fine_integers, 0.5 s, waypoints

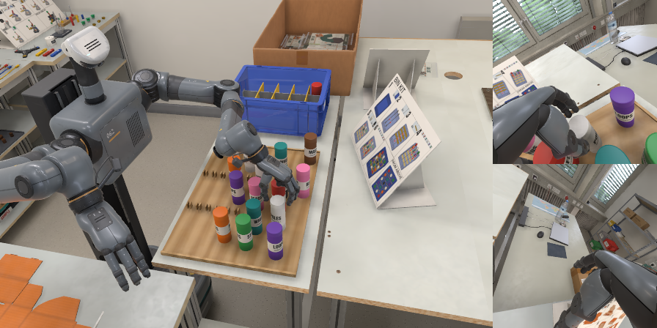R 482 -479 1228, -1 1 -100, 87 -49 -1, 96, tips 17 -13 122, 29 106 123, 6 107 125, -18 107 121. L 662 -34 1033, 3 -18 -98, -99 -14 0, 54, tips 17 -11 124, 27 -82 125, 6 -82 125, -13 -40 67. Camera 957 -864 1895, -33 70 -63, 93 36 -8
48192,-47852,122817,-27062,-15811,31,9600,1687,-1270,12194,2906,10596,12350,560,10700,12461,-1797,10679,12108,66155,-3374,103280,22740,-19847,2057,5406,1719,-1140,12361,2673,-8166,12453,560,-8226,12485,-1308,-4003,6677

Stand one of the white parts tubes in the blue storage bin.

48183,-47882,122810,-27065,-15808,32,9600,1682,-1267,12195,2905,10593,12351,560,10697,12462,-1797,10676,12109,66216,-3398,102006,22740,-19853,2067,4786,1718,-1525,12361,2674,-7776,12453,560,-7837,12485,-1327,-3997,6614
